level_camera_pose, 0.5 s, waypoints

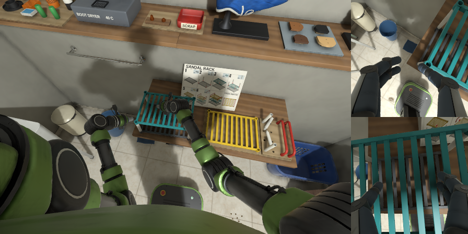R -43 812 515, 3 89 45, 99 4 -16, 114, tips 0 -66 145, 12 65 146, -12 65 146. L -295 770 404, -12 88 45, 96 0 27, 35, tips 0 27 145, 12 -25 147, -12 -25 146. Base. Camera 984, 0 87 49, 100 0 0
R489703379503589545599504484114t500500500i500500500m500500500 L426693351488588545596500527035t500500500i500500500m500500500 B500500500

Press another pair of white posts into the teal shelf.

R499690369503589545599504484092t500515500i500486500m500499500 L448692360493588546599500516035t500500499
